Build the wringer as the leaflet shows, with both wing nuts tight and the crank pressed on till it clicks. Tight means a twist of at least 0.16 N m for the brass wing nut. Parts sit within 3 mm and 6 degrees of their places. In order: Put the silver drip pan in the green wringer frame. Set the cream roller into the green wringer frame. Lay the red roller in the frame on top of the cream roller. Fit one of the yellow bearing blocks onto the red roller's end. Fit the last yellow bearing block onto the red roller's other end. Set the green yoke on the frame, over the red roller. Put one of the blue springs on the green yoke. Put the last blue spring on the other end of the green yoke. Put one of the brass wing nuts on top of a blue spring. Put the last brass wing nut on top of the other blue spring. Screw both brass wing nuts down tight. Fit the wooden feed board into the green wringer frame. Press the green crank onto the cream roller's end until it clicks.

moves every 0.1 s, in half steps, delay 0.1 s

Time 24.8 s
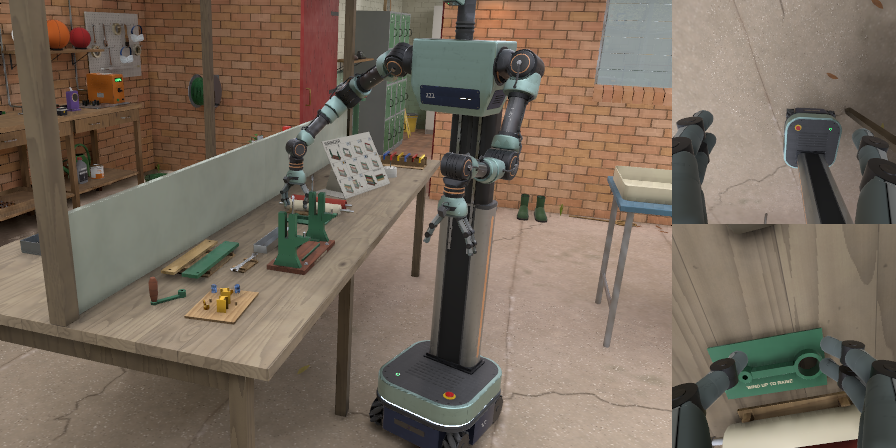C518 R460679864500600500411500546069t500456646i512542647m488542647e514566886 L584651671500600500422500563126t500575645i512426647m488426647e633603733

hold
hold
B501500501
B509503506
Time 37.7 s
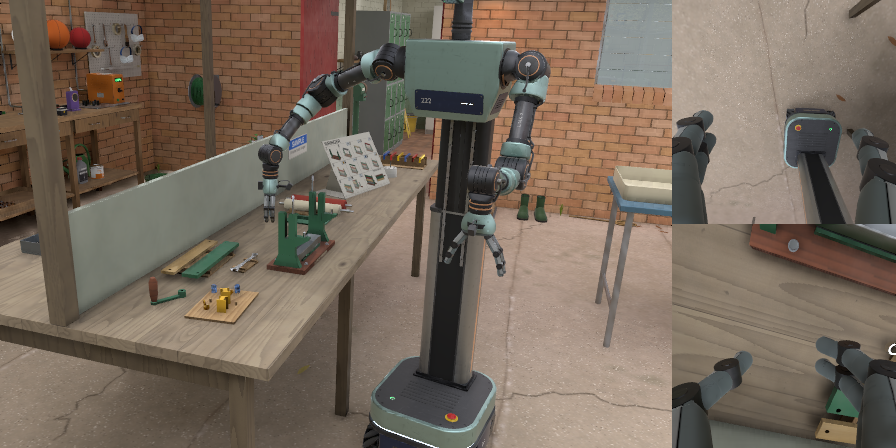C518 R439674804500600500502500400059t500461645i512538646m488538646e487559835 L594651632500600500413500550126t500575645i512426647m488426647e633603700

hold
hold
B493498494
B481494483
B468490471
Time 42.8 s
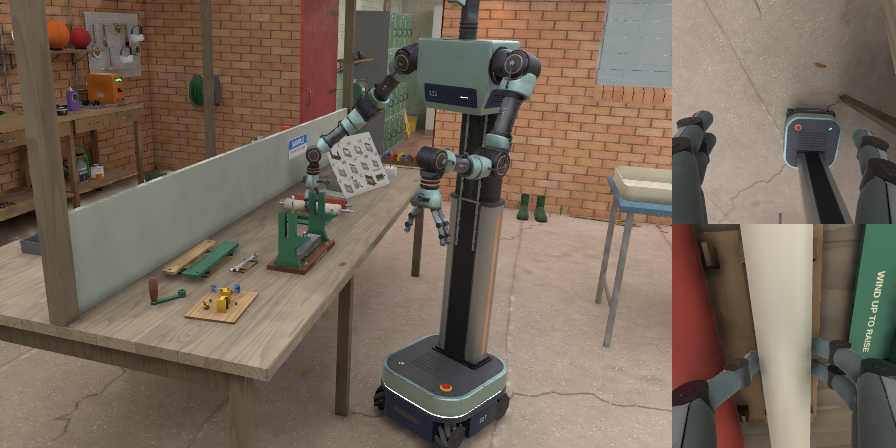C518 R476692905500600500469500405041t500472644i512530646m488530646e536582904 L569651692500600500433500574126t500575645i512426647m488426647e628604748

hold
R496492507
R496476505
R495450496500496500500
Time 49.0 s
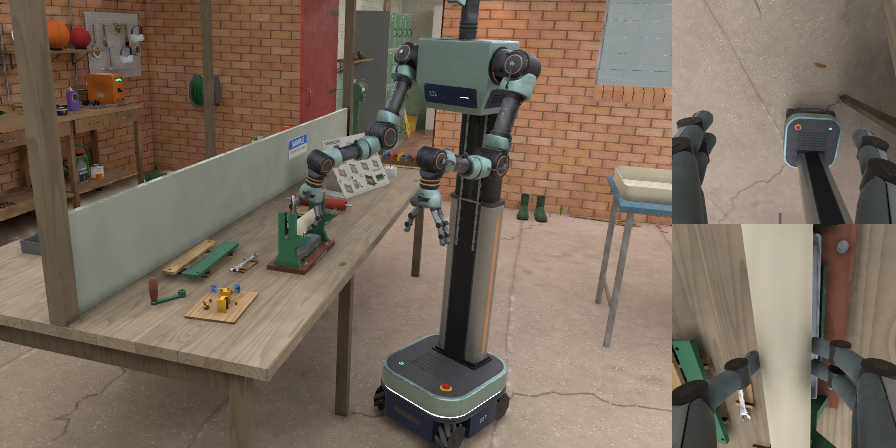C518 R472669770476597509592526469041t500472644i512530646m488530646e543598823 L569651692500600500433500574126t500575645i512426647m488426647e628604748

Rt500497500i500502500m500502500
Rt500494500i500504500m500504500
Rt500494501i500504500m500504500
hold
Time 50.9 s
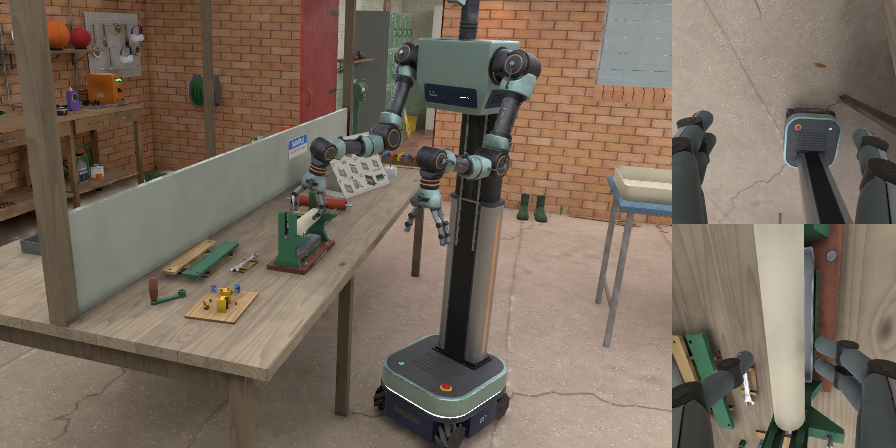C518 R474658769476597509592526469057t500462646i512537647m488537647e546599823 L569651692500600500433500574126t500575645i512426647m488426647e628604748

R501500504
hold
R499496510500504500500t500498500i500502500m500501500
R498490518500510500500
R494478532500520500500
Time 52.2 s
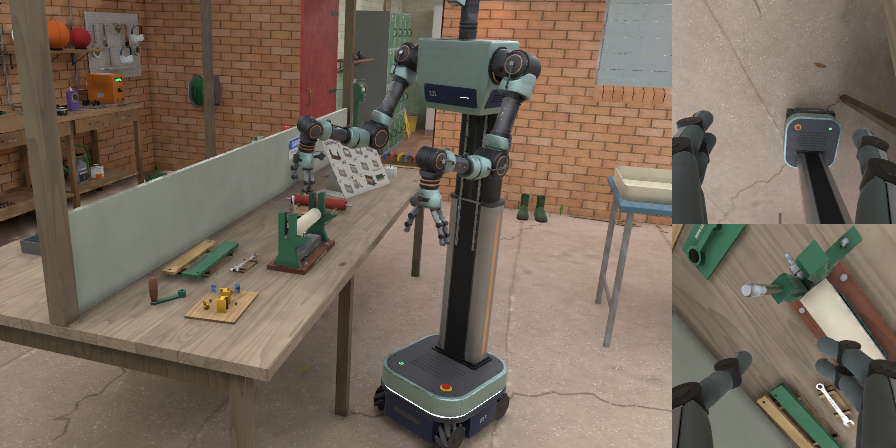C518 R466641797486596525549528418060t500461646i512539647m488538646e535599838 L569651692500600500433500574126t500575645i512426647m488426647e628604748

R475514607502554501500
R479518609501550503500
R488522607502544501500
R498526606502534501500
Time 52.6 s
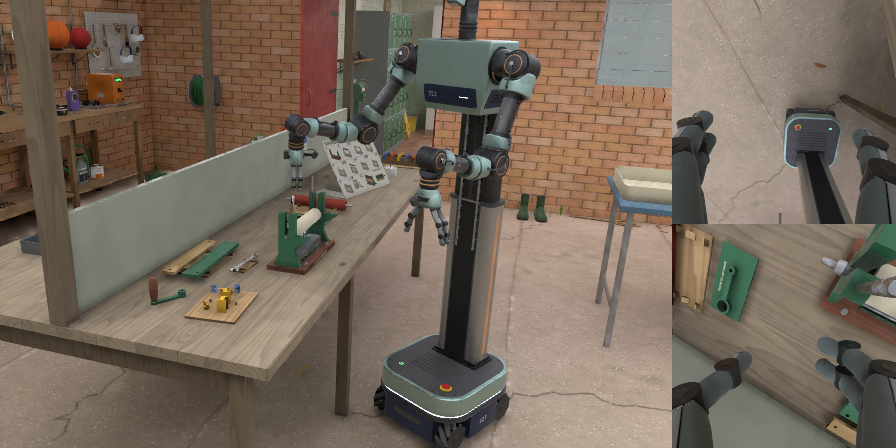C518 R461643817496596529517529406060t500461646i512539647m488538646e526596855 L569651692500600500433500574126t500575645i512426647m488426647e628604748

R507530607499526502500
R515534605499518502500
R522536605500512500500
R524538604500508500500
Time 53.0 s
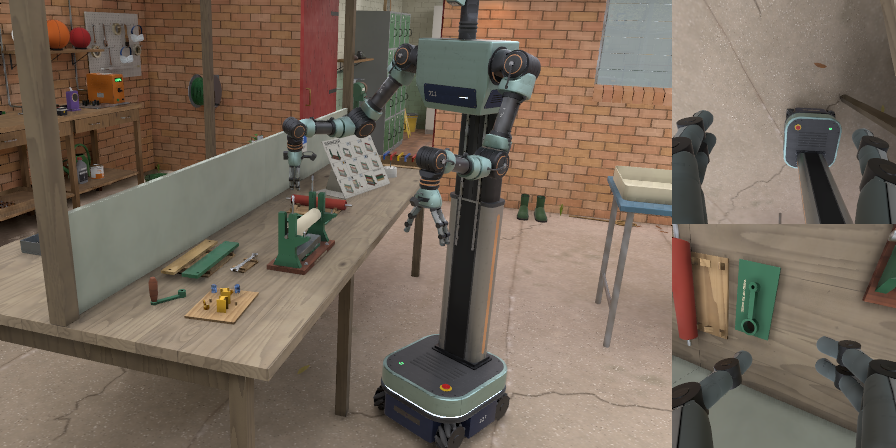C518 R461649840502595530494530405060t500461646i512539647m488538646e526593875 L569651692500600500433500574126t500575645i512426647m488426647e628604748

R526538604500508500500
R524538604500508500500
R525536602500508500500
R526538604500510500500
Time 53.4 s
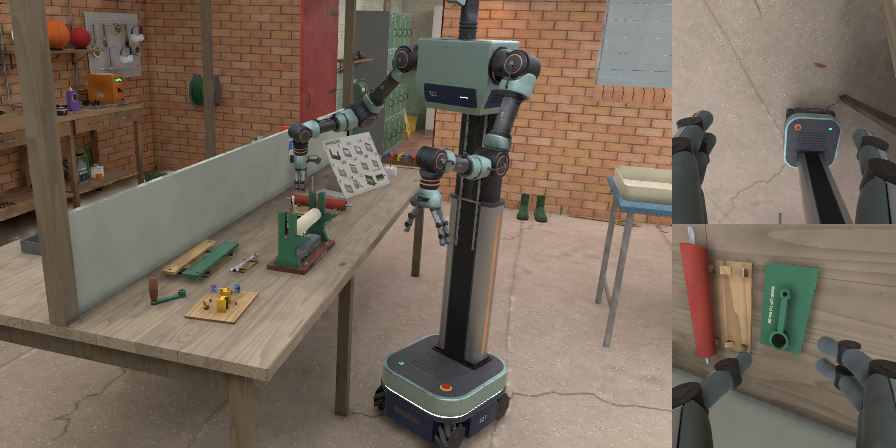C518 R467658864505595530487531406060t500461646i512539647m488538646e529586894 L569651692500600500433500574126t500575645i512426647m488426647e628604748

R526538604500510500500
R525538606500508500500
R525538602500508500500
R525538602500508500500
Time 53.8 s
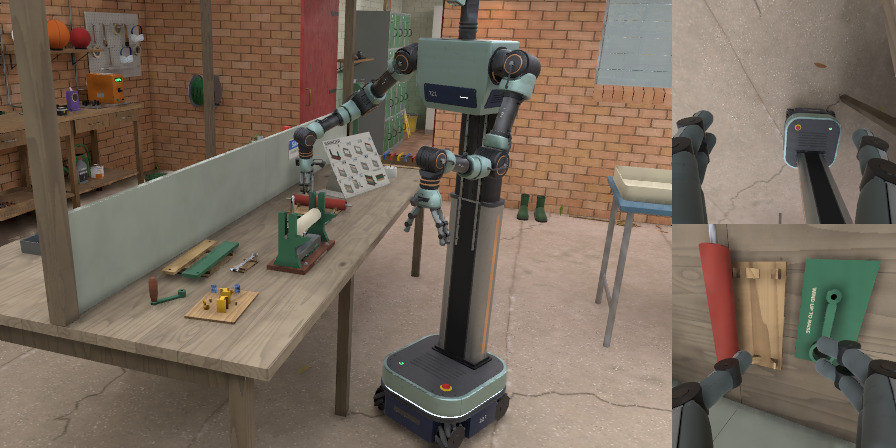C518 R472666887507595530480531407060t500461646i512539647m488538646e532576907 L569651692500600500433500574126t500575645i512426647m488426647e628604748

R524538604500508500500
R524536598498508499500
R525536596500508500500
R519530579500506500500
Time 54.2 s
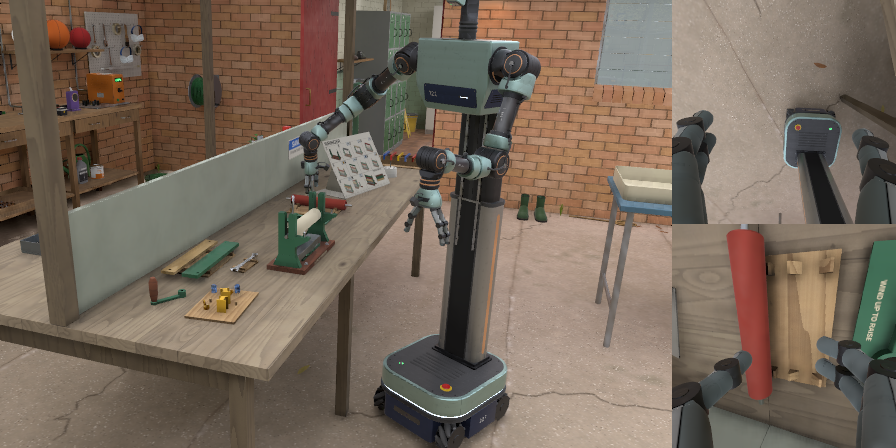C518 R477673906509595530475531408060t500461646i512539647m488538646e534571913 L569651692500600500433500574126t500575645i512426647m488426647e628604748

R516522557500504500500
R507512531
hold
hold
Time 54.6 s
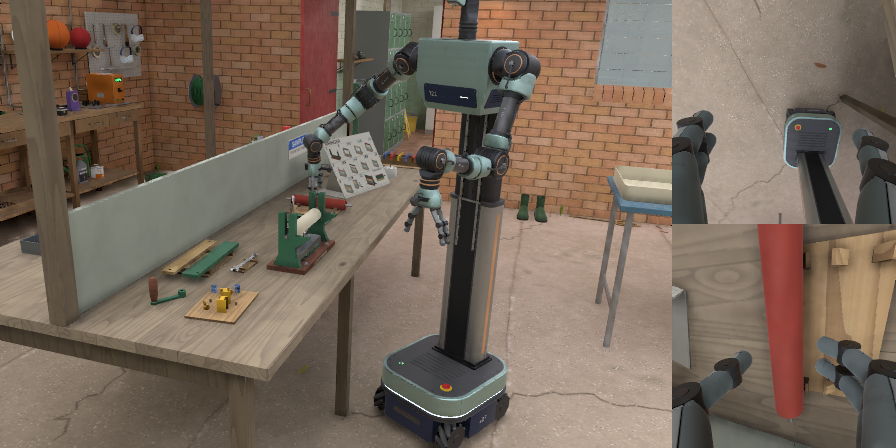C518 R481678920510595529471531409060t500461646i512539647m488538646e535571913 L569651692500600500433500574126t500575645i512426647m488426647e628604748

hold
hold
R502528507
R503550511
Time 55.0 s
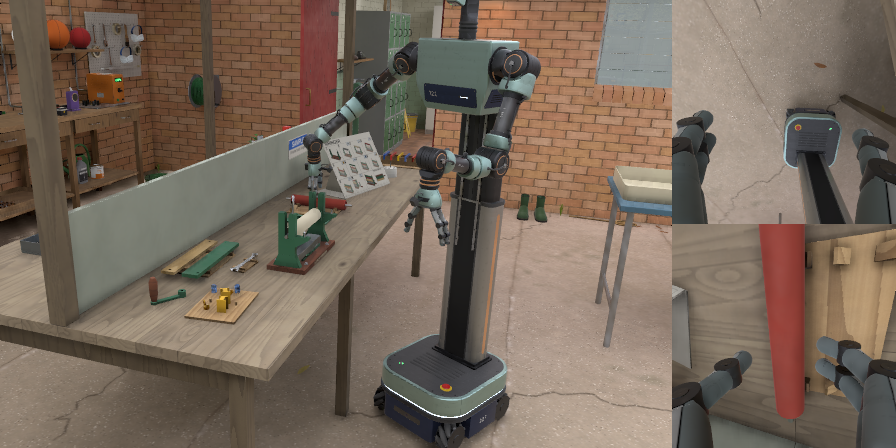C518 R481678921510595530471531409060t500461646i512539647m488538646e535571913 L569651692500600500433500574126t500575645i512426647m488426647e628604748

R505556512
R504548514499500502500
R504540514
R505532512500500500500
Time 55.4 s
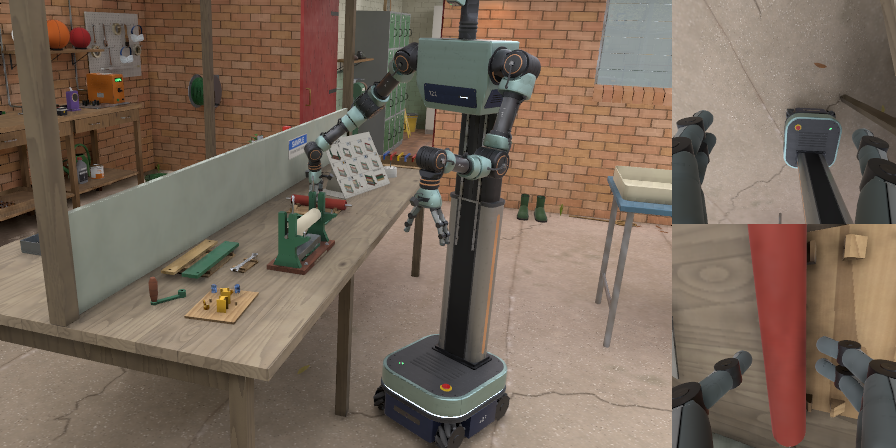C518 R481687923510595529471531409060t500461646i512539647m488538646e536580906 L569651692500600500433500574126t500575645i512426647m488426647e628604748

R503524509
R500516508
hold
hold
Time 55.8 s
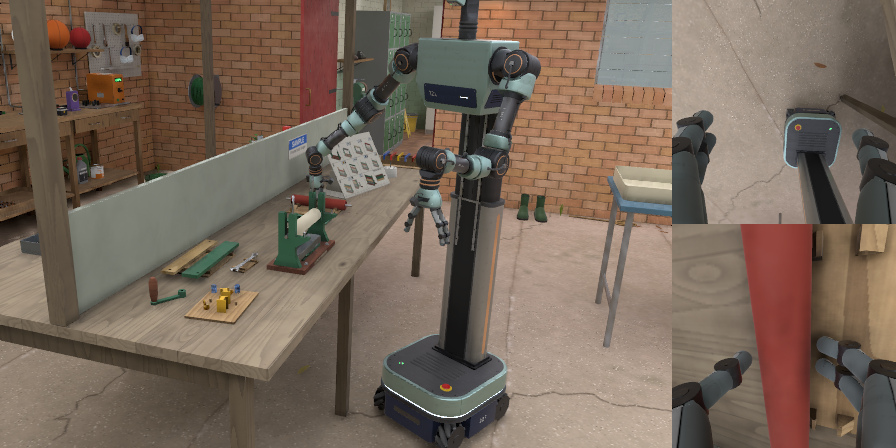C518 R482692924509595529471531409060t500461646i512539647m488538646e535584901 L569651692500600500433500574126t500575645i512426647m488426647e628604748

Rt500504500i500496500m500496500
Rt500512500i500488500m500488500
Rt500512500i500488500m500488500
Rt500505499i500496500m500496500
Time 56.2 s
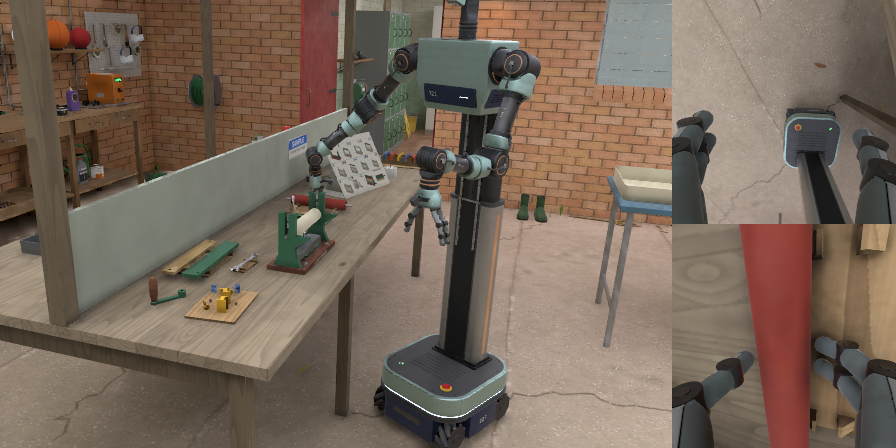C518 R482693924509595529471531409053t500465646i512535647m488534647e535584901 L569651692500600500433500574126t500575645i512426647m488426647e628604748

Rt500519494i500486496m500486496
Rt500535485i500473491m500473491
Rt500543477i500465486m500465486
hold
Rt500543477i500464486m500463485
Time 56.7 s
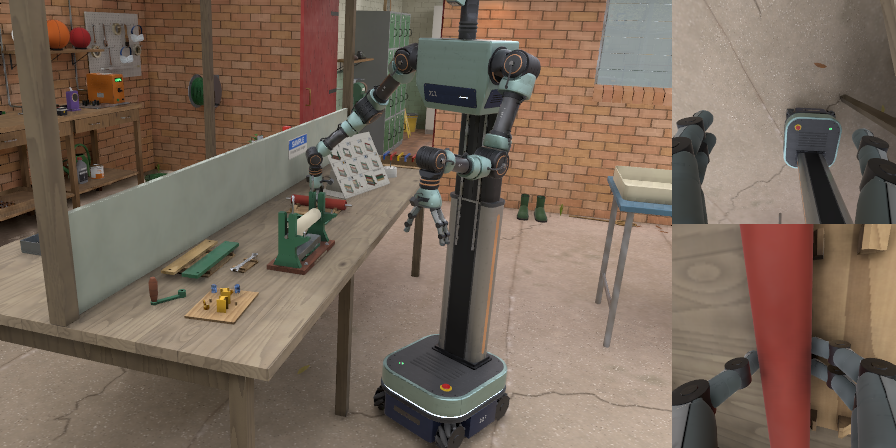C518 R482693925509595529471531410041t500471645i512530646m488530646e535584901 L569651692500600500433500574126t500575645i512426647m488426647e628604748

Rt500542477
hold
R499502502
R499490502
R497476501
R494452498499502502500
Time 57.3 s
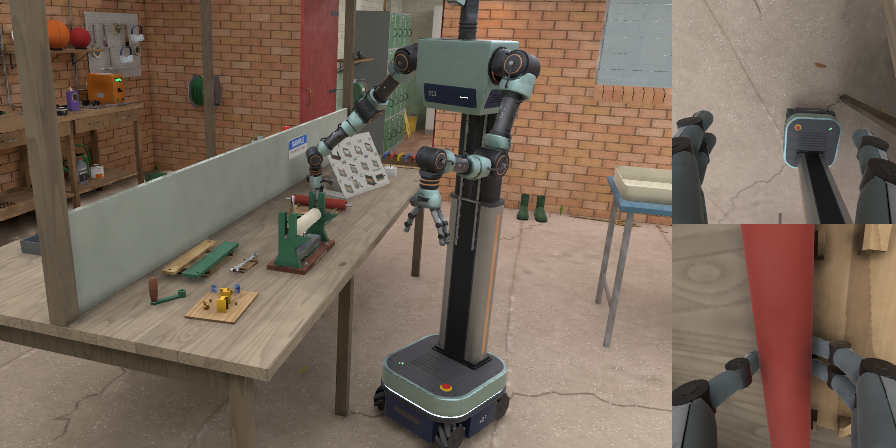C518 R482692924509595529471531409040t500472644i512530646m488530646e536584902 L569651692500600500433500574126t500575645i512426647m488426647e628604748

R493430487499506502500
R486428464497512503500
R477434440496518505500
R470440428496522507500
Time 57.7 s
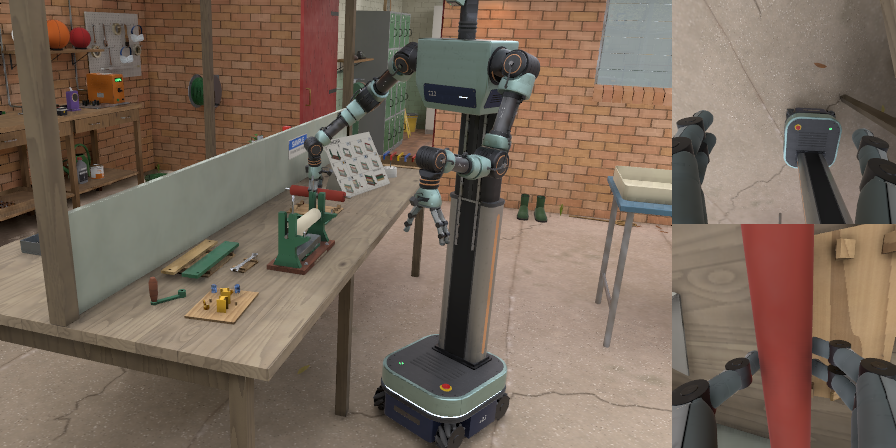C518 R481681922509595529467530410040t500472644i512530646m488530646e536572913 L569651692500600500433500574126t500575645i512426647m488426647e628604748

R467442423495524509500
R466442420495524509500
R468440421493524508500
R468440421493526510500
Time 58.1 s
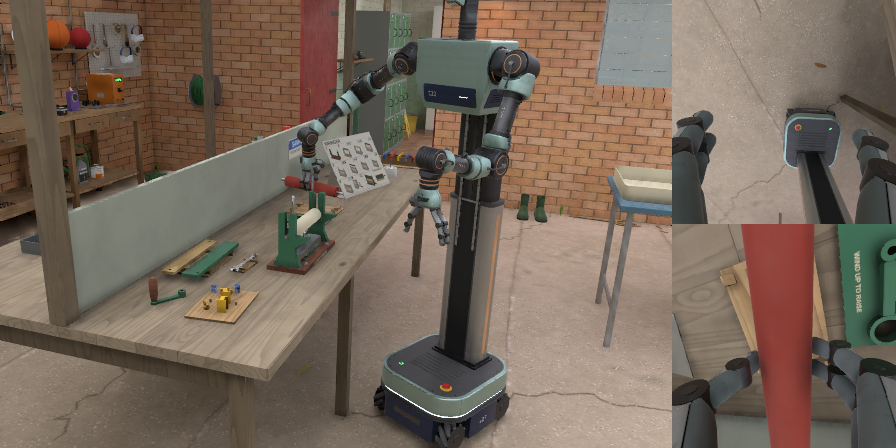C518 R473667903507597524449525417040t500472644i512530646m488530646e530564915 L569651692500600500433500574126t500575645i512426647m488426647e628604748

R472442422495526509500
R472440422495524509500
R469440423495524509500
R470440422495526509500
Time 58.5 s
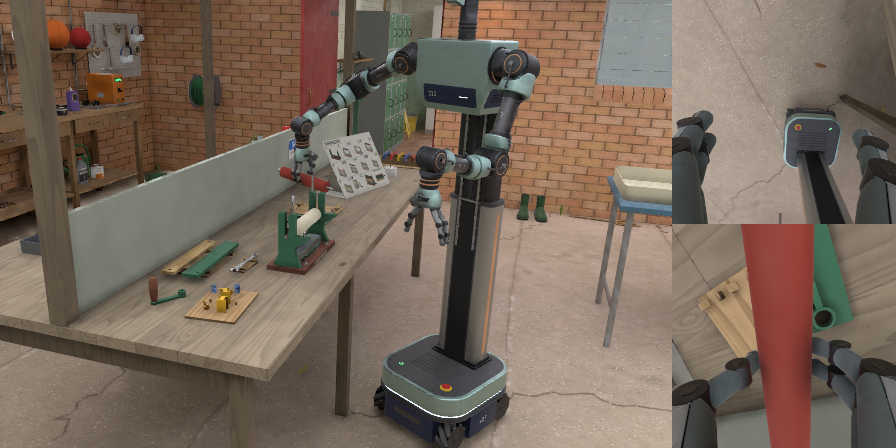C518 R466655885505598519433517428040t500472644i512530646m488530646e525561913 L569651692500600500433500574126t500575645i512426647m488426647e628604748

R472442422495524509500
R474442421495524511500
R478446422493526510500
R480448416493526510500
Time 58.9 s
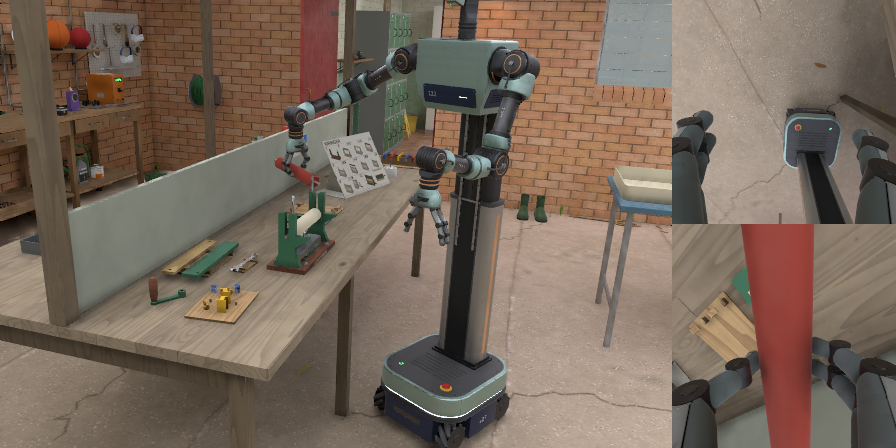C518 R459643866501599516419510442040t500472644i512530646m488530646e522566907 L569651692500600500433500574126t500575645i512426647m488426647e628604748

R484452416495526511500
R488456410495526511500
R493458410495526511500t500541479i500463485
R493458408492528512500
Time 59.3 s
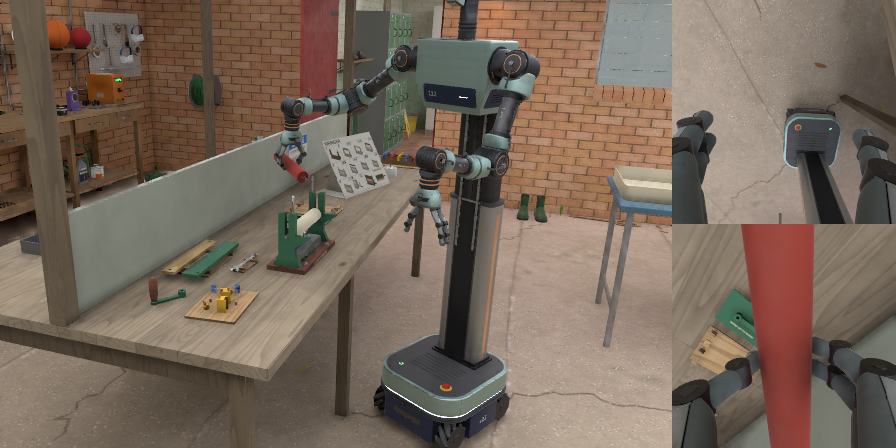C518 R455633846496599512409501459040t500472644i512530646m488530646e519577894 L569651692500600500433500574126t500575645i512426647m488426647e628604748

R494460410492528512500
R499464410492526512500
R504466407491526514500
R513474410491526514500
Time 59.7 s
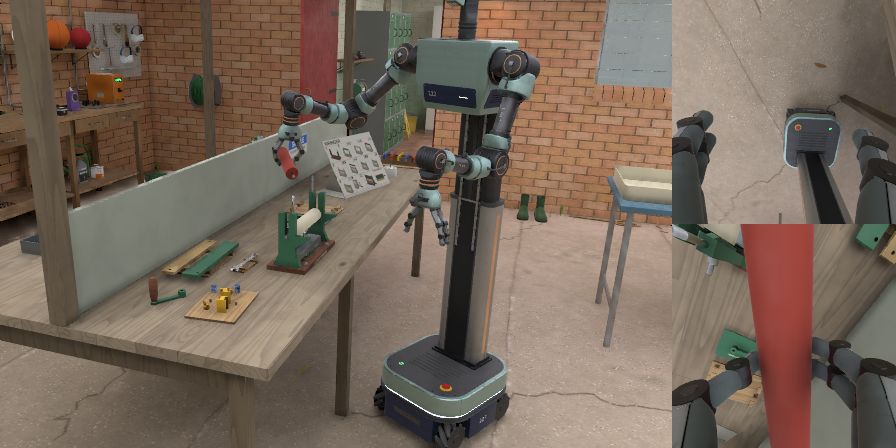C518 R453625824490599508403492479040t500472644i512530646m488530646e518587874 L569651692500600500433500574126t500575645i512426647m488426647e628604748

R522484410492526512500
R532492411492526512500
R539498409493524510500
R543502411495524509500
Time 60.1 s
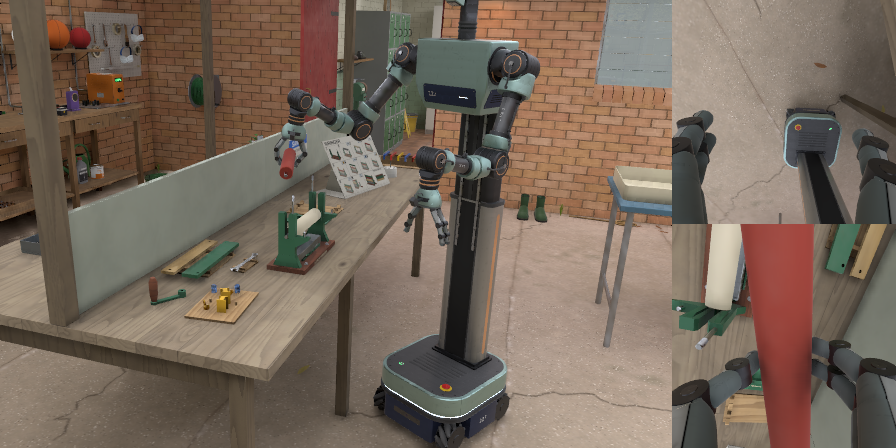C518 R457622803482598506402481500040t500472644i512530646m488530646e523594853 L569651692500600500433500574126t500575645i512426647m488426647e628604748

R543502411496526507500
R543502411496526507500
R542504413498526508500
R535510429498520506500
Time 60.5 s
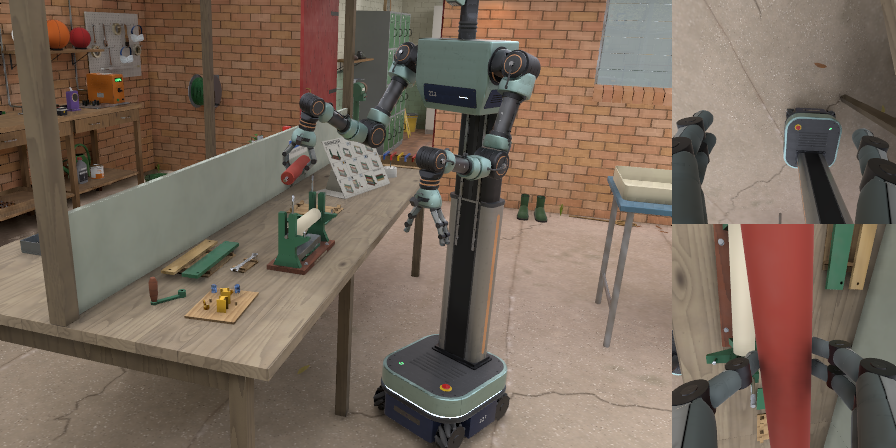C518 R466623782477597506405476520040t500472644i512529646m488530646e535597831 L569651692500600500433500574126t500575645i512426647m488426647e628604748

R526512450497514503500
R515508479497508501500
R504500499
hold
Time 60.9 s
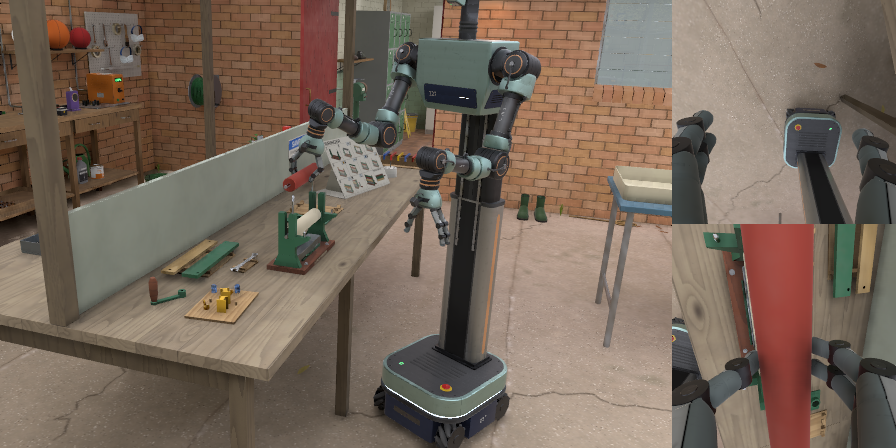C518 R472626769475597508408474531040t500472644i512529646m488529646e542596820 L569651692500600500433500574126t500575645i512426647m488426647e628604748

hold
R504504508
R506514508
R506530508
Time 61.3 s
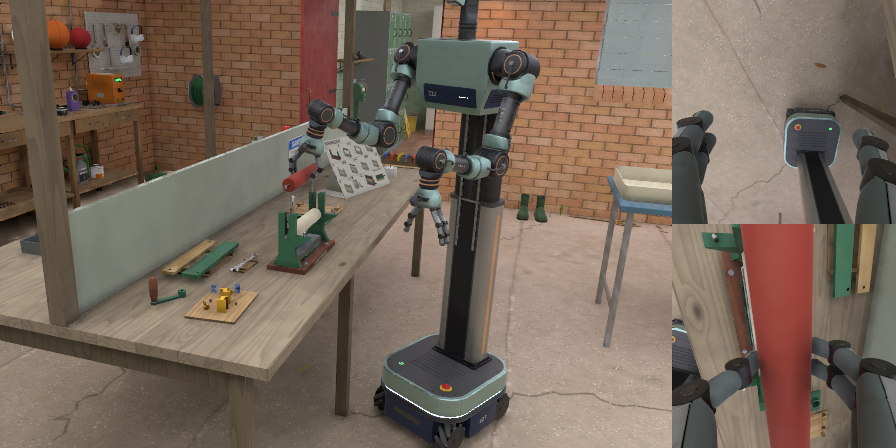C518 R472626769475597508408474531040t500472644i512529646m488529646e542596820 L569651692500600500433500574126t500575645i512426647m488426647e628604748

R504544508
R502554507
R502556507
R503552505
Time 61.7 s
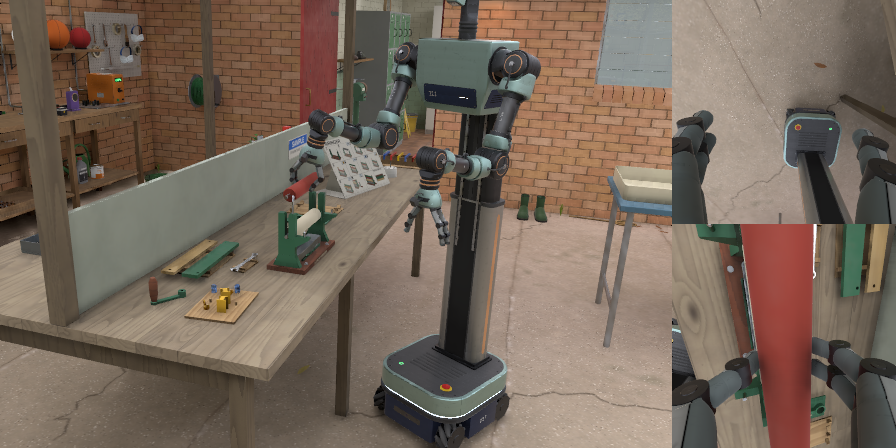C518 R472636770476597508408474531040t500472644i512529646m488529646e544598822 L569651692500600500433500574126t500575645i512426647m488426647e628604748

R503546505
R503536505
R505532506
R503528505
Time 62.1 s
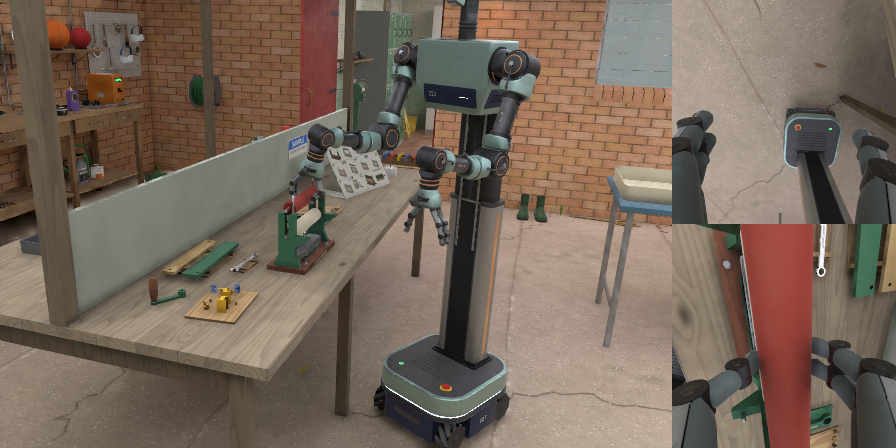C518 R472647770476597508408474531040t500472644i512529646m488529646e545599824 L569651692500600500433500574126t500575645i512426647m488426647e628604748

R503526505
R503524505
R503522505
R503516505
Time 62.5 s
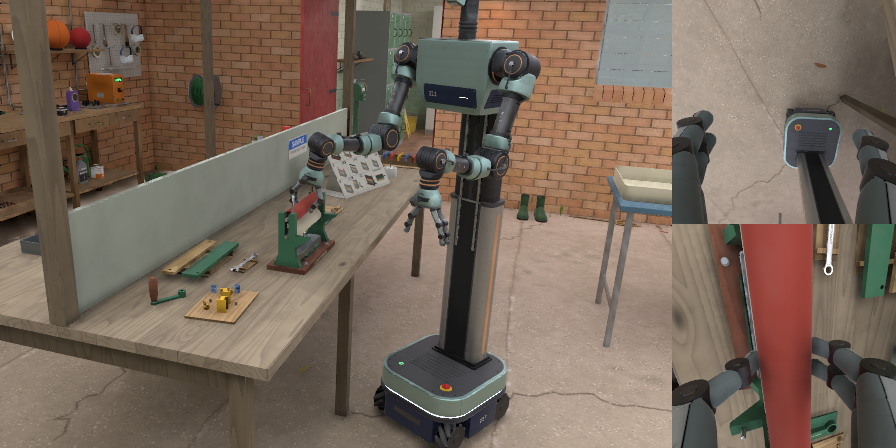C518 R472654770476597508408474531040t500472644i512529646m488530646e545599824 L569651692500600500433500574126t500575645i512426647m488426647e628604748

R503508505
hold
hold
hold
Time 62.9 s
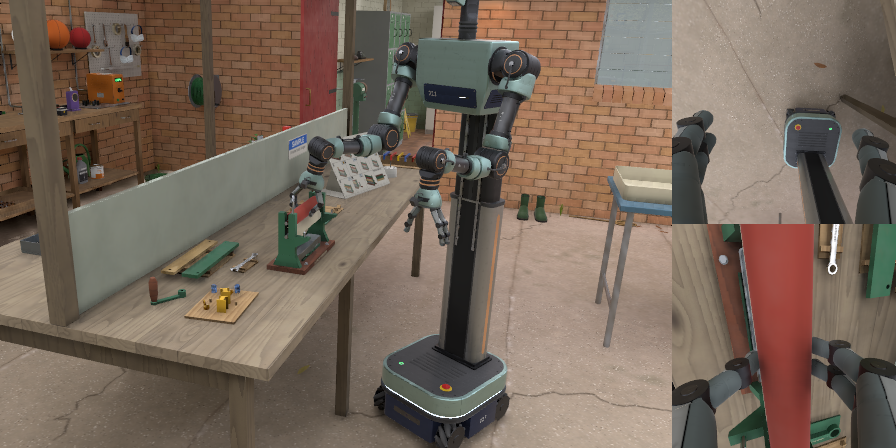C518 R472657770475597508408474531040t500472644i512529646m488530646e545599824 L569651692500600500433500574126t500575645i512426647m488426647e628604748

hold
R503496505
R505496506
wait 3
R502500507t500523492i500480494m500480494 L513502504500504500500t500492500i500509500m500509500
Rt500500499i500499500m500499500 L527504500500510500500t500488500i500512500m500512500
Rt500499500i500501500m500501500 L550508495500518500500t500489500i500511500m500511500
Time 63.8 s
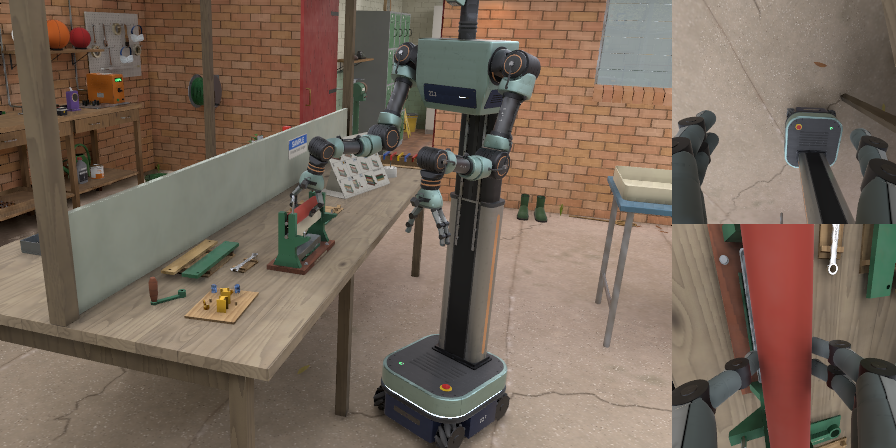C518 R472657770475597508408474531041t500471644i512530646m488530646e545599824 L571651692500600500435500576122t500571646i512431647m488431647e629604748

R503500505t500498500i500503500m500503500 L568512492500526500500t500491500i500511500m500511500
Rt500498500i500504500m500504500 L588516488500532500500t500493500i500511500m500511500
R503498505t500494500i500506500m500506500 L602518483500536500500t500494500i500511500m500511500
R505494506t500493501 L604520482500538500500t500494500i500511500m500511500
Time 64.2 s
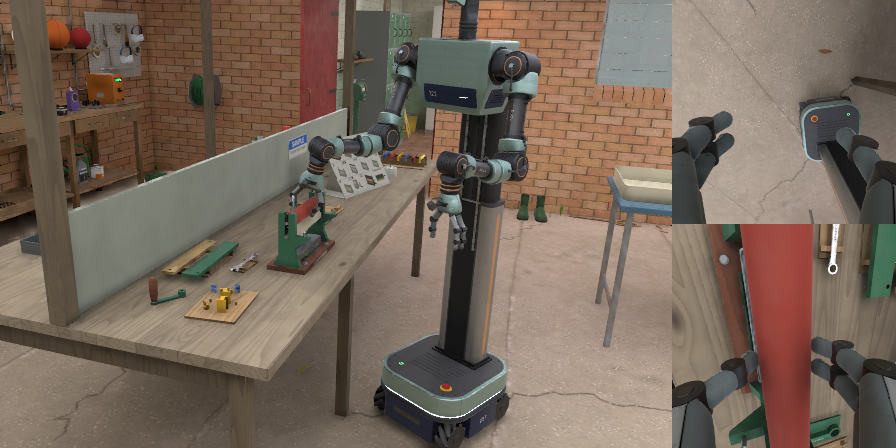C518 R473657770475597508408474531048t500468645i512533647m488533646e545599824 L587654688500600500452500588096t500559646i512446647m488446647e643606745

R505486504t500495501i500503500m500503500 L606520483500540500500t500493500i500511500m500511500
R510468501 L606518483500540500500t500493500i500511500m500511500
R510446501t500504500i500496500m500496500 L604518482500538500500t500492500i500511500m500511500
R494432505t500505500i500495500m500495500 L604518482498538499500t500491500i500512500m500512500
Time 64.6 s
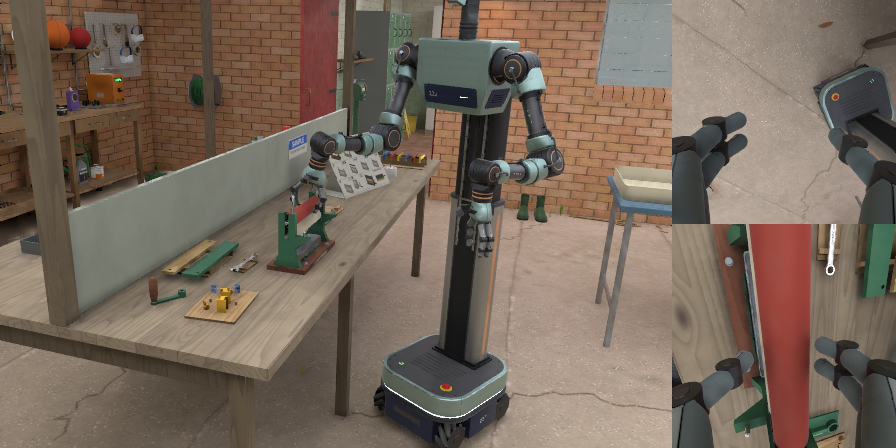C518 R474651770475597508408474531057t500462646i512537647m488537646e546599824 L610658684500600501480499598075t500551646i512458647m488458647e669602739

R472424510t500505500i500495500m500495500 L606518483498538499500t500491500i500512500m500512500
R449424516t500505500i500495500m500495500 L607518481500538500500t500491500i500505500m500505500
R433428519t500505499 L605518480500538500500t500491500i500506500m500506500
R423430520t500519495i500485497m500486497 L607516479498538499500t500489500
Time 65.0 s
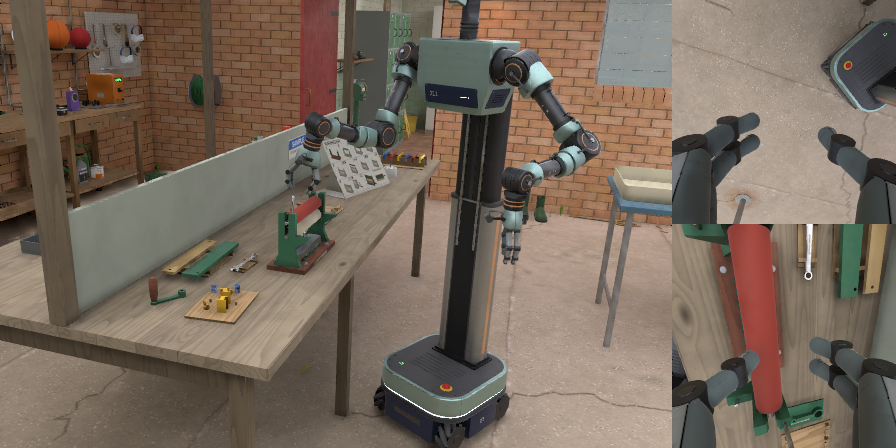C518 R467635771475597508408474531046t500468646i512531647m488531647e540597823 L633663679500600501510499600054t500540646i512469647m488469647e692587731

R427438519t500507499i500495499m500495499 L607514481498538499500t500496499i500505499m500505499
R444452518t500496501i500502500m500501500 L608514481498538499500t500481495i500516496m500516496
R460466513 L613514481498540499500t500497499i500502499m500502499
R482484509m500504501 L613514479498540499500t500484496i500509497m500509497
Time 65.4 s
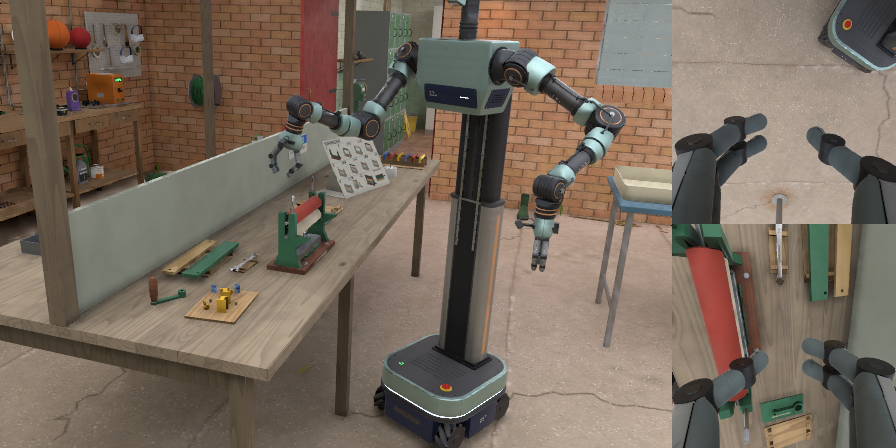C518 R452622774476597508408474531035t500474645i512526646m488526646e526589823 L656667675500600501539500592029t500526644i512479645m488479645e706567724

L611512480498538499500t500504502i500492502m500492502
L608512483498538499500
L608510483498538499500
L603510486498538499500
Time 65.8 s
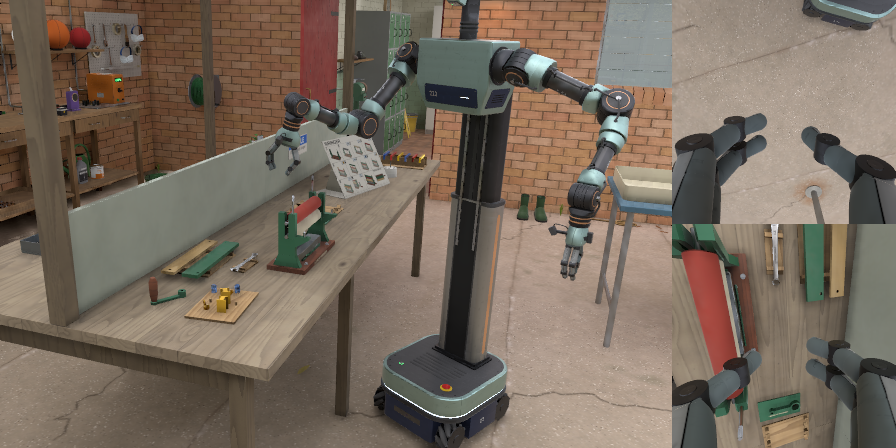C518 R451621774475597508408474531042t500470645i512529646m488528646e524587823 L679671670500600500564500577035t500527645i512475646m488475646e710554719

L596510488500536500500i500499500m500499500
R501502504 L571506495500526500500
L544500499498518499500
L520496502
